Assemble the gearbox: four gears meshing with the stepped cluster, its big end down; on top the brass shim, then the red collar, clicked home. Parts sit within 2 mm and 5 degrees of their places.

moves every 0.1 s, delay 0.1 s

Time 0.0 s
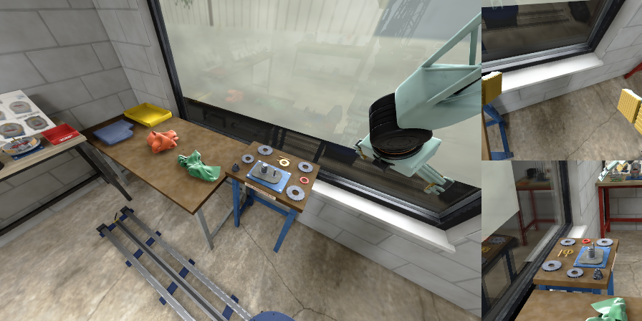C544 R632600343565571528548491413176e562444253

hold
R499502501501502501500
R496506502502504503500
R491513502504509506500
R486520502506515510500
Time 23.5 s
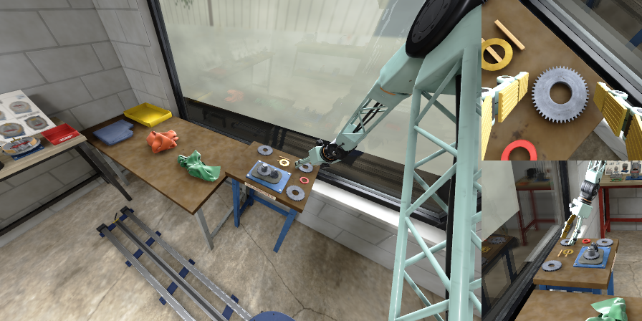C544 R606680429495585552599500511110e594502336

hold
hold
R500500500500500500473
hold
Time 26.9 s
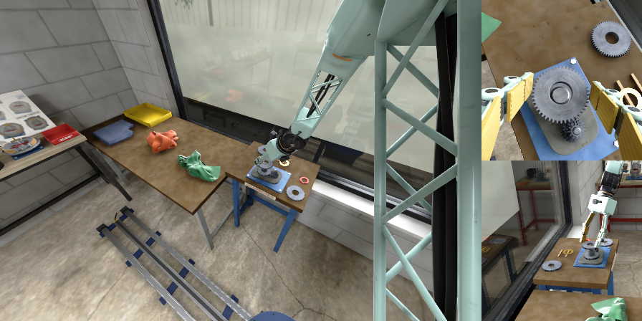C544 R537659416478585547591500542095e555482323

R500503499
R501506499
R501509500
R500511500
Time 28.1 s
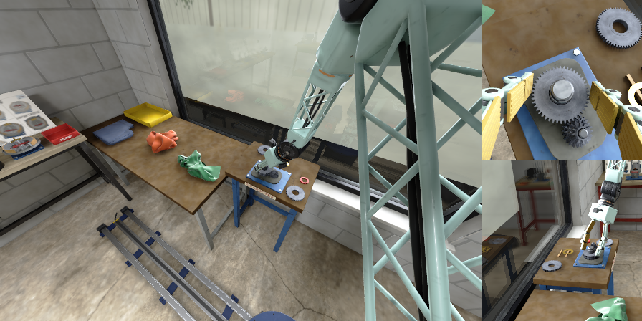C544 R538671416478585548591499542095e555489331

R500501500
R500500500
hold
R500500500500500500500
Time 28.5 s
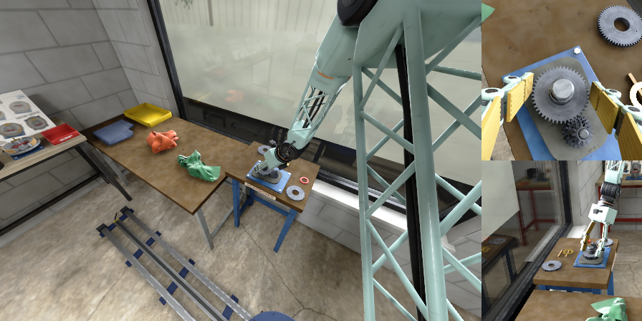C544 R537672416478585547591500542095e555491332

hold
hold
R500501500500500500510
hold
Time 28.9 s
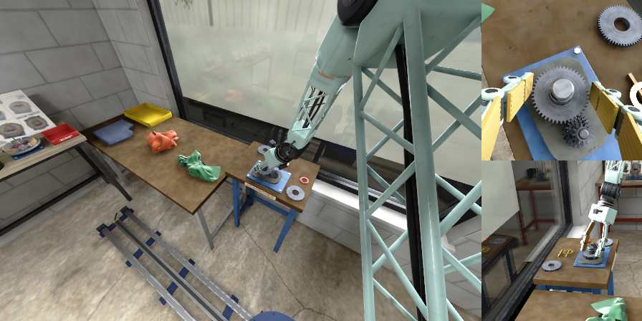C544 R537672416478585547591500542095e555491332

hold
hold
R500499500
R500493500
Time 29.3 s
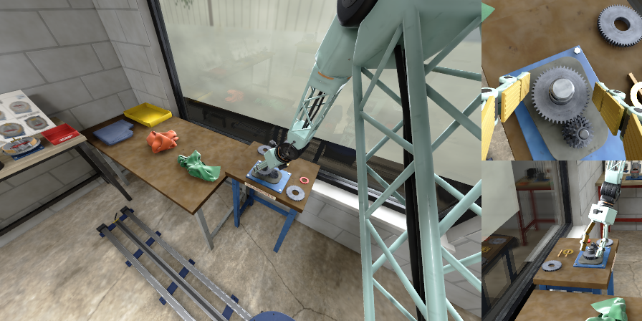C544 R537672416478585547591500542105e555491332

R502487498
R512483488
R523485478499501500508
R531490471
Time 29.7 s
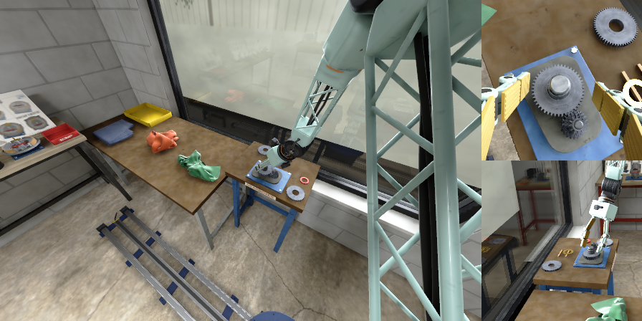C544 R543666411479585547591500542105e558485326

R533496469498501500512
R535501468498502499500
R535502467498502499500
R535505467497502499500
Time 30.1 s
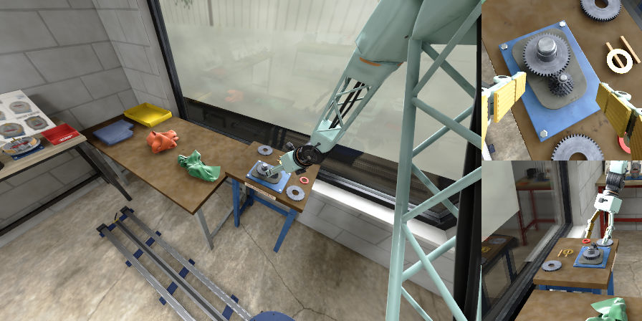C544 R558665398480586547592500539117e569480321

R535507467497502499500
R532509469
R530510472498501500500
R524512478
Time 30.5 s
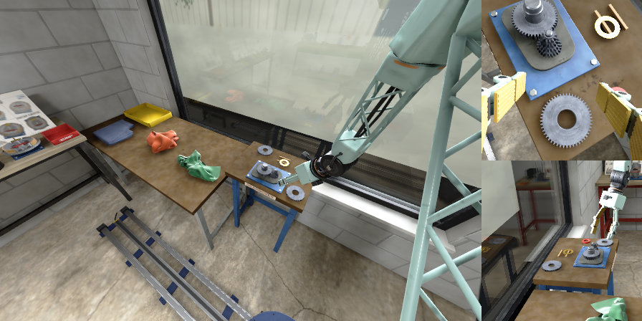C544 R572668384481587546593500538117e581480318

R516512484
R509510491
R503506497
hold
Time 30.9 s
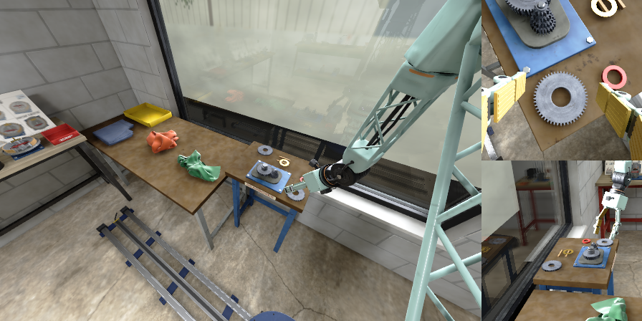C544 R577672380481587545593501537117e586483319

R500501500
hold
hold
R500504501
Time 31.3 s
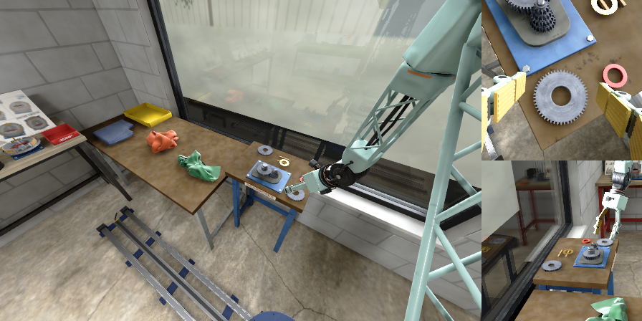C544 R577672380481587545593501537117e586483319

R501508501500500499500
R501513501
R501514500
R501514500
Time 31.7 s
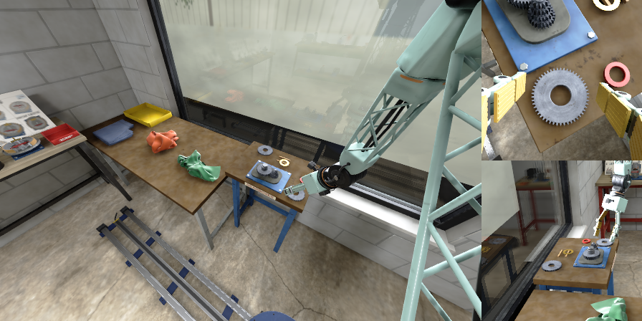C544 R577677380482588545593500537117e587487324

R501512500
R501509500
R500505500
hold
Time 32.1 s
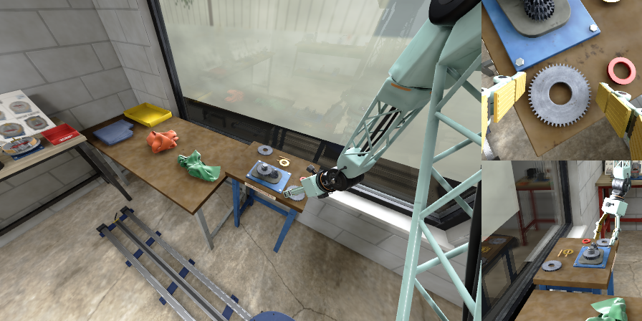C544 R577681380482588545593500537117e588490326

R500500500
hold
R500500500500500500474
hold
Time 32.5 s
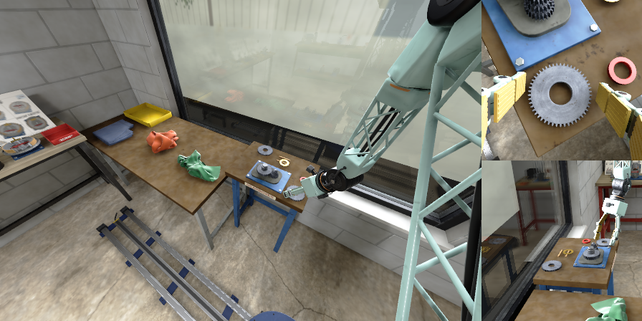C544 R577681380482588545593500537117e588490327

hold
hold
hold
hold
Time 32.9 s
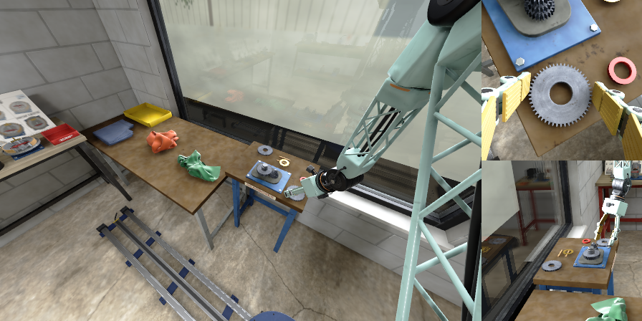C544 R577681380482588545593500537103e588490327

hold
hold
R500493501
R500484503
R498472513
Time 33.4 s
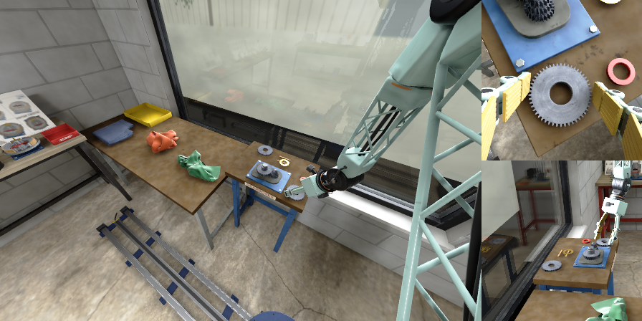C544 R577678381482588545593500537103e587488324

R494463524500499500500
R485463531
R476467534501498500500
R469473536
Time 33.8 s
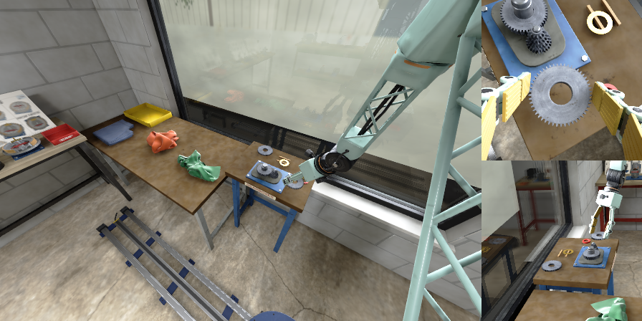C544 R573666391482588543592500539103e581480318

R466476535502499500500
R463480534502498500500
R461484533502498501500
R461488529
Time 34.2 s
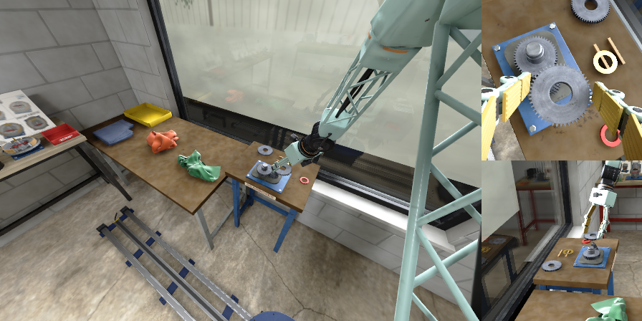C544 R557657406482588543591499541103e568477317

R462493526502499501500
R467499520
R472504514
R481507507
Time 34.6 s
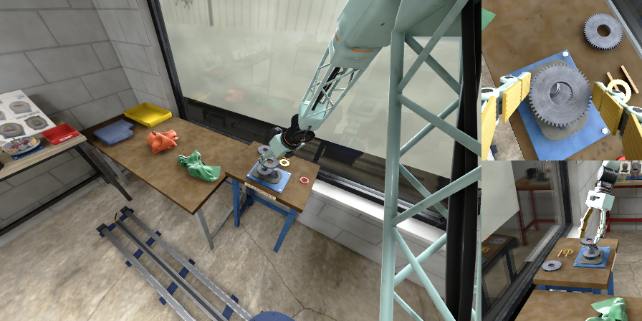C544 R542656416481588543591499542103e557479320

R490508500
R496506498
R499503498
R500501498
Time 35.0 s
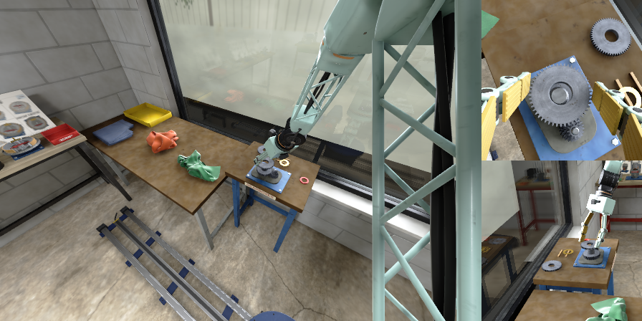C544 R537659417480587544591499542103e554482323

hold
hold
hold
R500501499
R500503499
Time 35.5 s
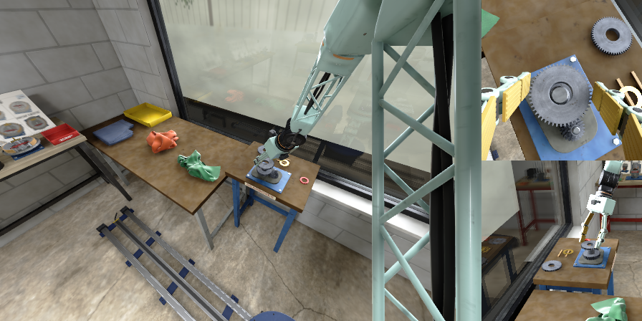C544 R537659417480588544591499542103e554482323

R500506500500499501500
R500509499
R500510499500500500500
R500510499
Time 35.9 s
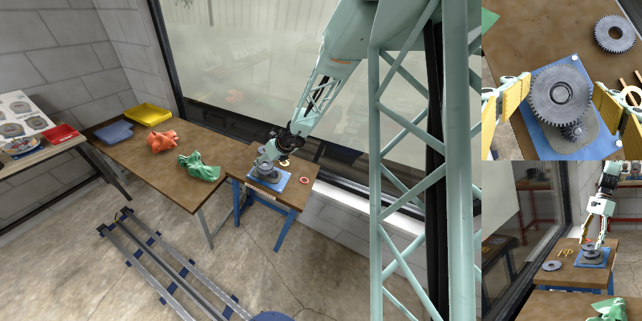C544 R537663417479587544590500543103e554484325

R501510499
R500512500
R500509500
R500507500
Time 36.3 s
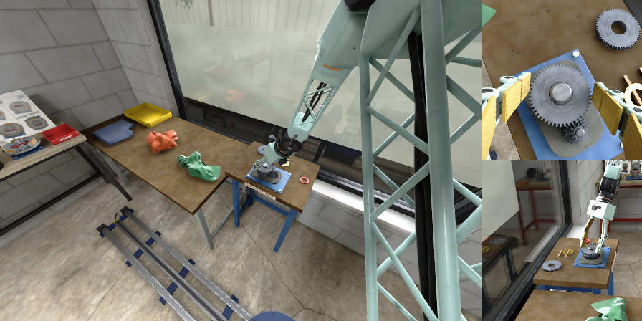C544 R537668417480587544591500542103e554487329

R500503499
R500502500
hold
hold
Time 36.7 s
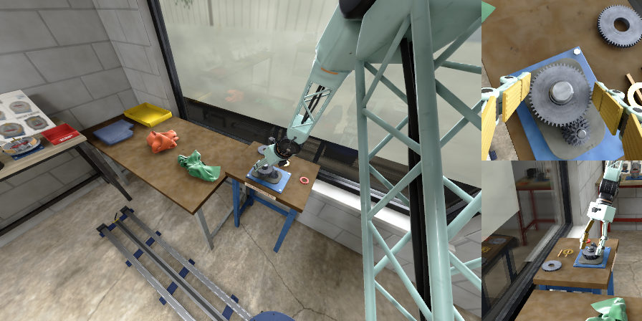C544 R537670417480587544590499543103e554489330

hold
R500499499500500500500
hold
hold
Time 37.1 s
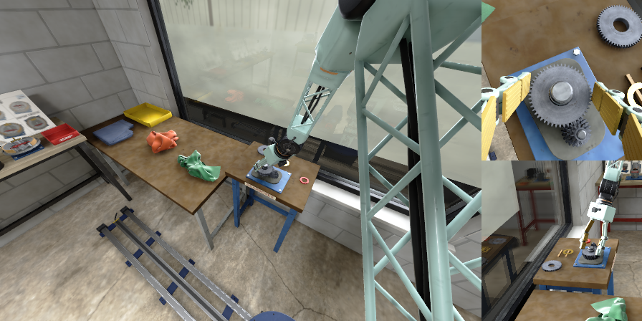C544 R537670417480587544591500542103e554488330

hold
R500500500500500500510
hold
hold
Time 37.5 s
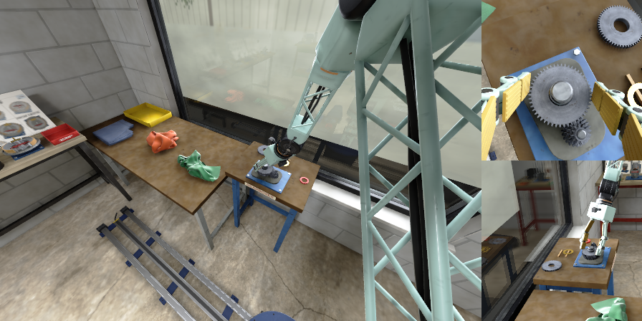C544 R537670417479587544590500543104e554489330

hold
hold
R500495500
R500489501
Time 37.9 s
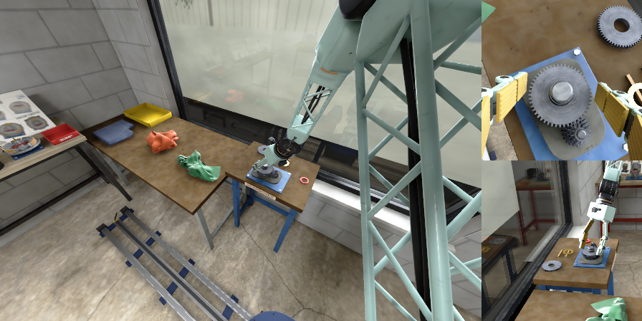C544 R537670417479587544590500543113e554489330

R502486513500501500503
R505487530500501501508
R507492542501501501500
R508496547502501501512
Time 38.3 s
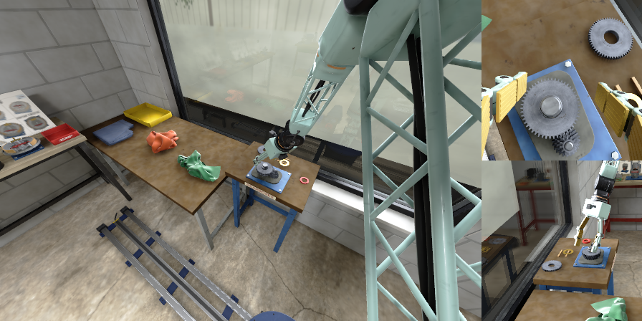C544 R539664428479587545591500542121e555489330

R507500549503501501500
R508502550503502501500
R507503550504502501500
R507505551504502501500
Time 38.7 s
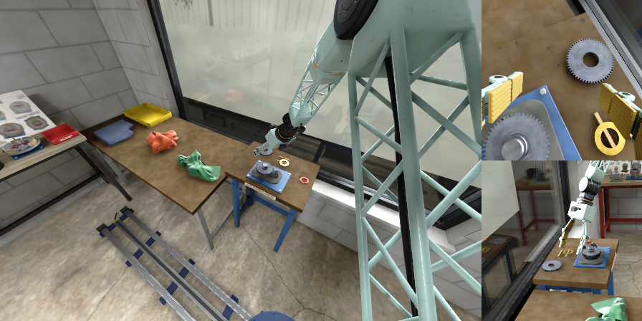C544 R542666448479586546592501540125e558498339

R506507549
R506508546504501501500
R505510538
R503510528503501500500
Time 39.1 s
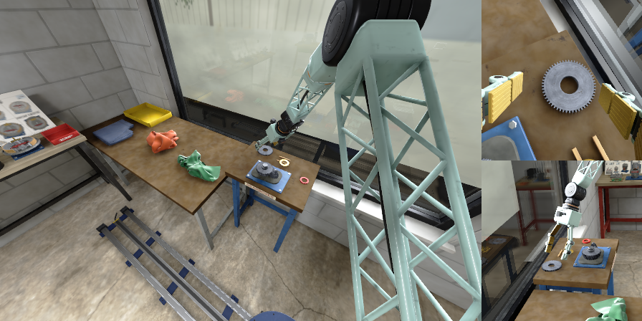C544 R545670466478585548592501539125e560510347

R501508517
R499505508
hold
hold
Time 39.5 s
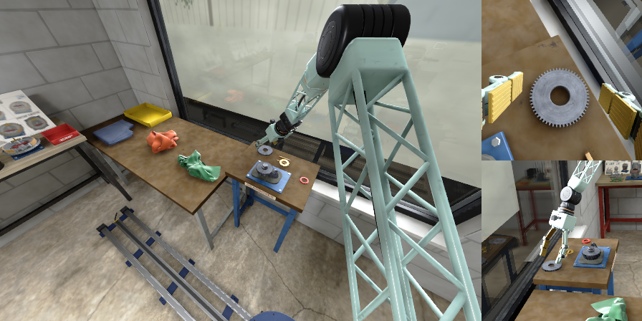C544 R546673471479585549592501539125e560514350

R500499501
hold
hold
R500505500
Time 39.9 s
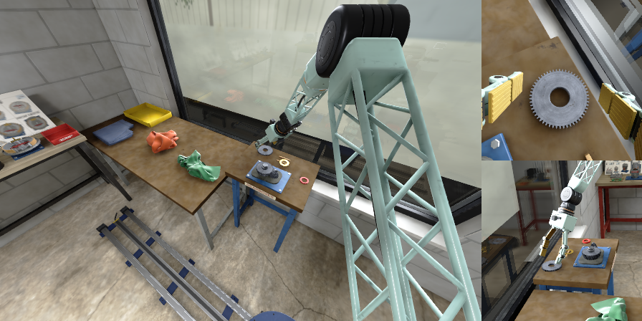C544 R545673471479584550592500539125e559514350

R500512501500499500500
R501518501
R501519501501499500500
R500514500
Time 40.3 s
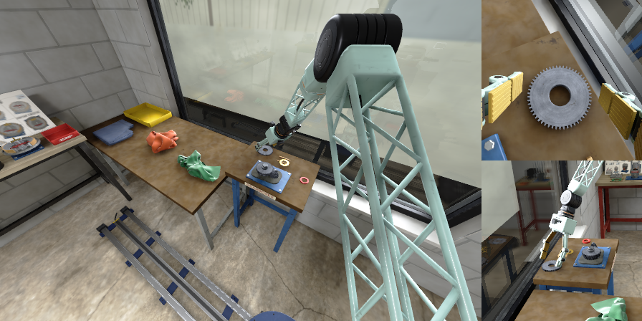C544 R546679471478584550592500540125e560519353

R500508500
R500502500500500500500
hold
hold
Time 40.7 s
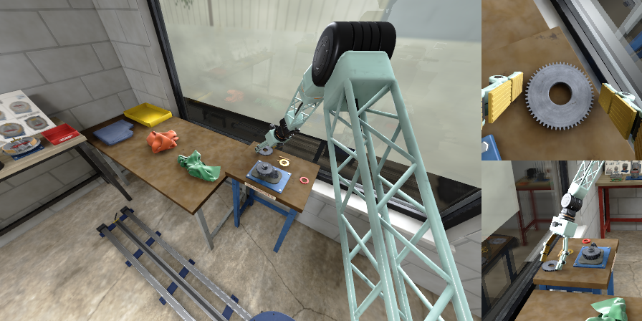C544 R546682471478584550592500540125e560520353

R500500500500500500474
R500500500
hold
hold
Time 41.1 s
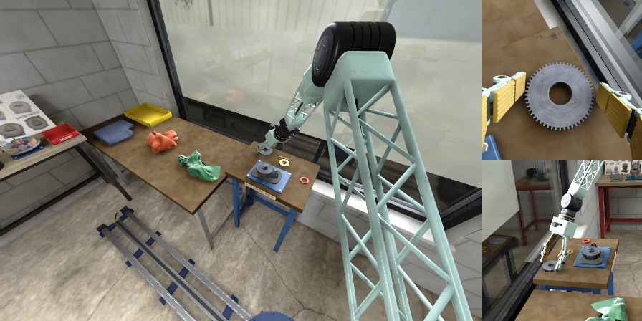C544 R546682471478584550592500540112e560520354

hold
hold
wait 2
R500493500
R500484498
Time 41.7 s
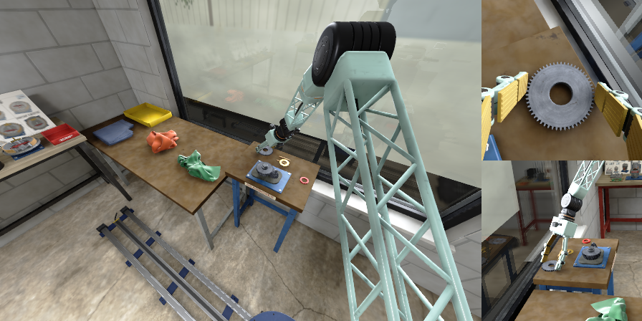C544 R546682471478584550592500540111e560520353

R499471489
R497461479
R495463466499499500500
R494471457
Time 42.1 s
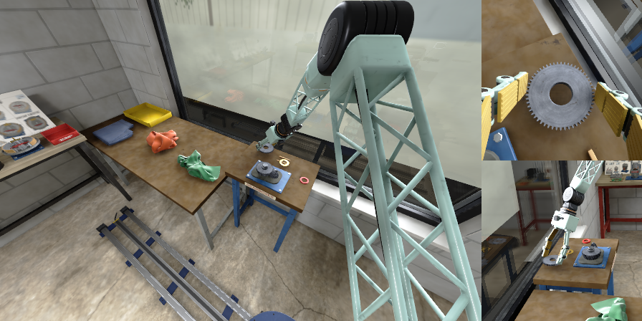C544 R545671467478583551592499540111e560511348

R493478453
R491482450499498501500
R491487449
R491491449
